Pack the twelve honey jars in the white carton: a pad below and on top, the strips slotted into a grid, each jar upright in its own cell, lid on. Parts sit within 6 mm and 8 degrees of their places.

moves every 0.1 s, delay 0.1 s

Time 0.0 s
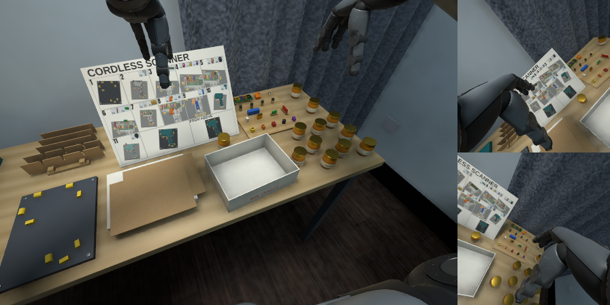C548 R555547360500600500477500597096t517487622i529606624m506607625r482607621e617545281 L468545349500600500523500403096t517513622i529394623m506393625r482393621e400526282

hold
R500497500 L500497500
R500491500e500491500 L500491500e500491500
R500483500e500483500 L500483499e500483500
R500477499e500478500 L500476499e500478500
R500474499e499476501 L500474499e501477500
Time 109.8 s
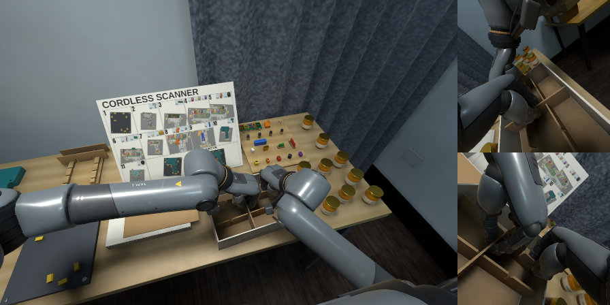C548 R530641338503599510464492593000t517539622i524553624m506551624r487542557e594613244 L514638326509600499404508473000t517461623i524447625m506447624r486457556e406578284

R500503501
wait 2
Rt502513495i499493497m500492496
R501502499t499500500i500499500m500499500
Rt500499500i500501500m500501500
Rt500499500i500502500m500502500
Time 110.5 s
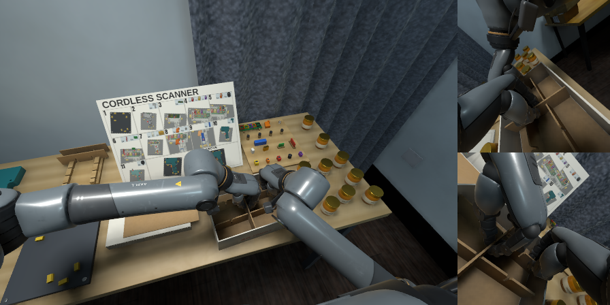C548 R530641338503599510464492593000t516538622i524554624m506552625r487542557e594613244 L514638326509600499404508473000t517461623i524447625m506446624r486457556e406578284

Rt500499500i500502500
Rt500498500i500503500m500502500
Rt500497500m500502500
Lt503487495m500505498
Rt500499500i500502500m500505500r500499504
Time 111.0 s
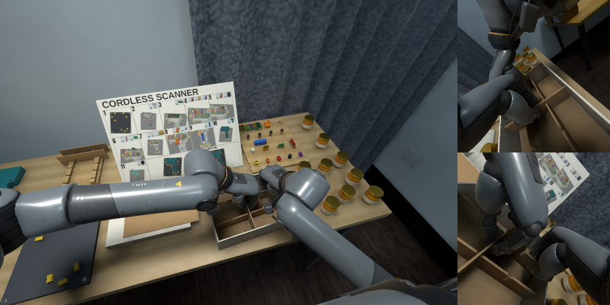C548 R530641338503600509464492593004t516535622i524557624m506555625r487542557e594613244 L514638326509600499404508473000t517461623i524447625m506446624r486457556e406578284

Rt500500501i500502500r500499505 L500502500499500499500
Rr500499505 L499503500499500497500
Ri500501500r500499505 L499504500499500496500
Rt501500500r500499504 L500505501498501496500
L500505501498501497500
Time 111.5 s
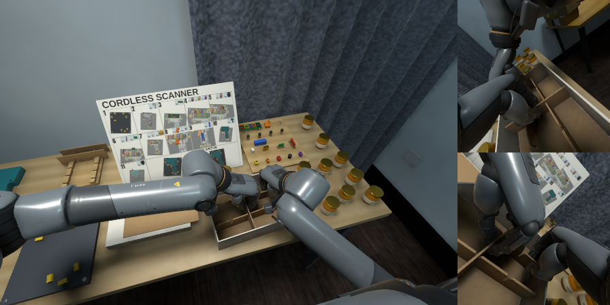C548 R530641338503600509465492593009t516534623i525559624m506560625r487541563e594613244 L513639326512599498404511473000t517461623i524447625m506447624r486457556e405579283

Rr500500502 L500504500499500498500
Rt500499500 L499504500499500499500
hold
hold
hold
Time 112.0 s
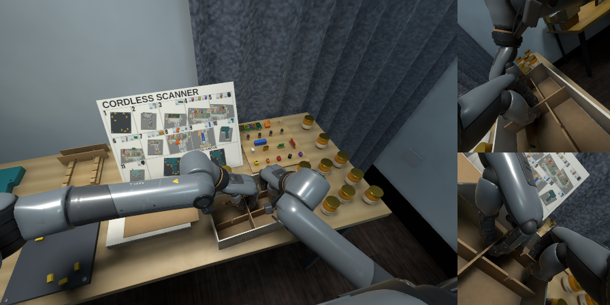C548 R530641338503599510465492593010t517533623i525560624m506560625r487540567e594613244 L514640327516599496405514474000t517461623i524447624m506447624r486457556e405579283

Rt500496500i500505500m500504500
hold
R500499501
hold
R500498500
R500496500
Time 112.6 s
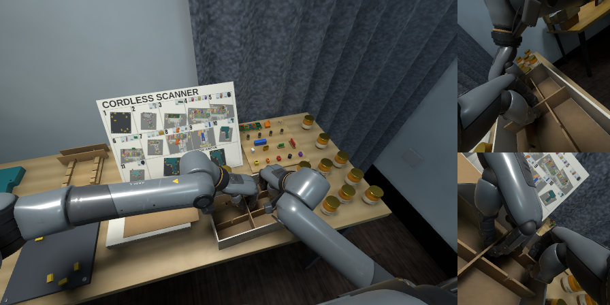C548 R530641338503599510464492593018t517530623i525564624m506564625r487540567e594613244 L514640327516599496405514474000t517461623i524447624m506447624r486457556e405579283

R500493501
R500490501
R500487501
R500486501
R500483501
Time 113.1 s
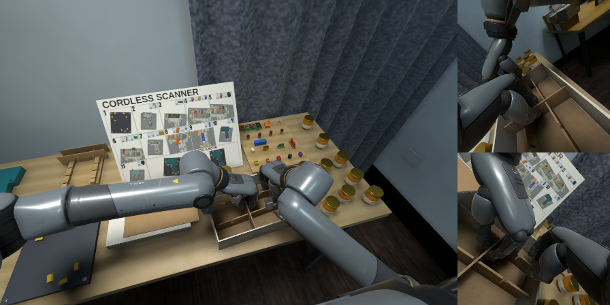C548 R530635339503599510464492593018t517530623i525564624m506564625r487540567e594613246 L514640327516599496405514474000t517461623i524447625m506447624r486457556e405579283

R501479501
R505477502
R511476504
R518477507
R524478511
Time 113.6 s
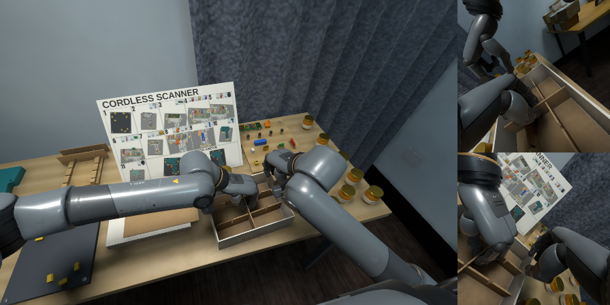C548 R534624340503599510464492593018t517530623i525564624m506564625r487540567e596612250 L514640327516599496405514474000t517461623i524447625m506447624r486457556e405579283

R528481516
R528485522
R528489527e502497515
R529490531e502496517
R528491531
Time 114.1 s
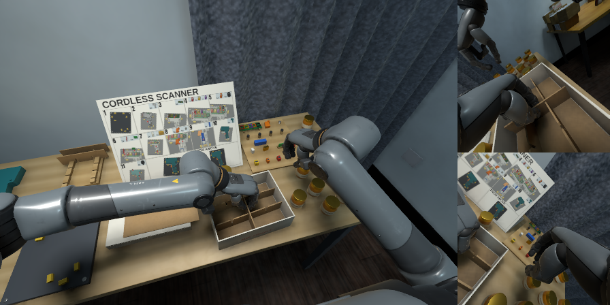C548 R550614352503600509464492593018t517530623i525564624m506564625r487540567e599608257 L514640327516599496405514474000t517461623i524447625m506447624r486457556e405579283

R527491530
R522493524
R515495517
R508498509500501500500
R503499504 Lt501487496
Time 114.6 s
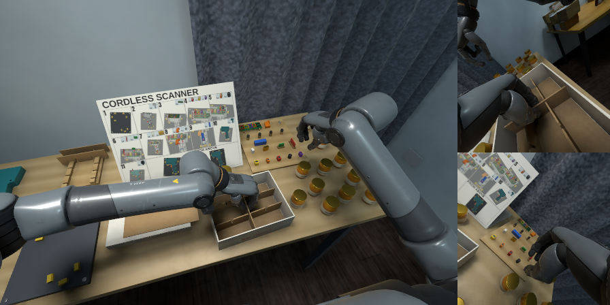C548 R560611363503600509464493593018t517530623i525564624m506564625r487540567e601605264 L514640327516599496405514474000t517461623i524447625m506447624r486457556e405579283

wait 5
R500501501
hold
hold
hold
L498502499500500500500t501494498i500504498m500502499
L497501499t501500500i500501500m500501500
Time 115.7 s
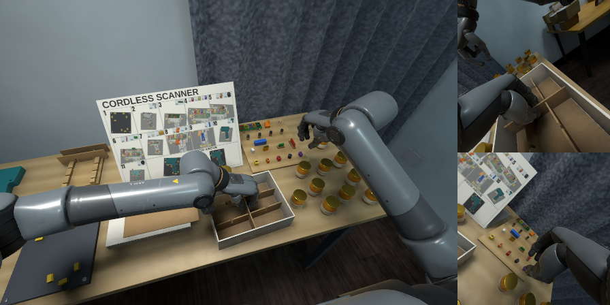C548 R561611363503600509465492593018t517530623i525564624m506564625r487540567e601605264 L514640327516599496405514474000t517461623i524447625m506447624r486457556e405579283

Lt500501500i500499500m500499500
Lt500502500i500499500m500499500
Lt500502500i500498500m500498500
Lt500503500i500498500m500497500
L499499500t500508500i501490499m500490499r500502504
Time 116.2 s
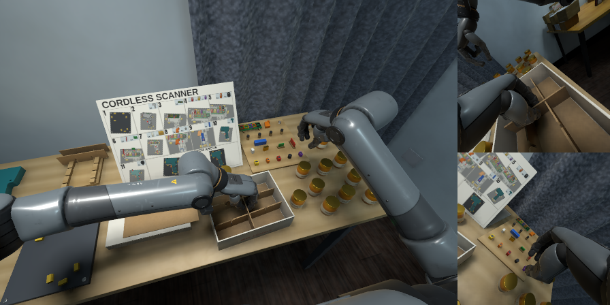C548 R560611363503600509465493593018t517530623i525564624m506564625r487540567e601605264 L513640326516599496405514474003t517464623i524444625m506444625r486457556e404579283

L500497500i501491500m500491500r500503506
L500494500r500502507
L500492500i500498500r500501506
L500490500r500500504
L500488500
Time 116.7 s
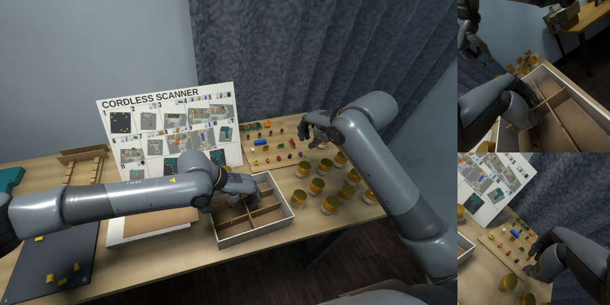C548 R560611363503600509465493593018t517530623i525564624m506564625r487540567e601605264 L513638326516599496405514474019t517471623i525435625m506435624r487460565e403578283

L500486500r500500501
L500484500r500500501
L500479500
L498474501500499500500
L488474502500497500500
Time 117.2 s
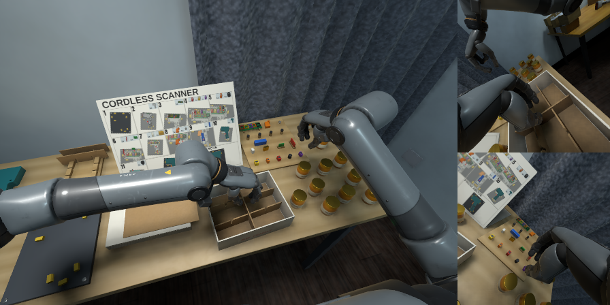C548 R561611363503600509465493593018t517530623i525564624m506564625r487540567e601605264 L513628326516599496405514474020t517471623i525435624m506435625r487460567e402573283

L477480501500494500500
L463488502500490500500
L452496502500487501500
L447499502500486501500e467488466
L446500502500486501500
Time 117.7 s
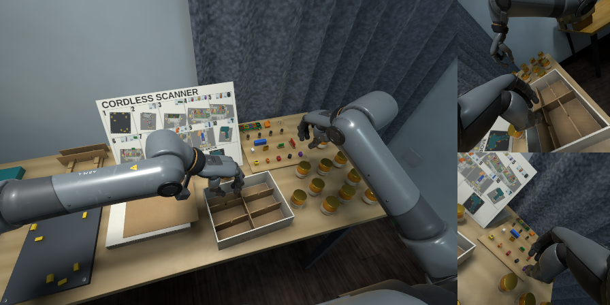C548 R561611363503600509465493593018t517530623i525564624m506564625r487540567e601605264 L494621328516599499410514458020t517471623i525435624m506435625r487460567e386567270

L446500502500486501500
L446500502500486501500
L446500502500486501500
L446500503500485501500
L447500504500485501500
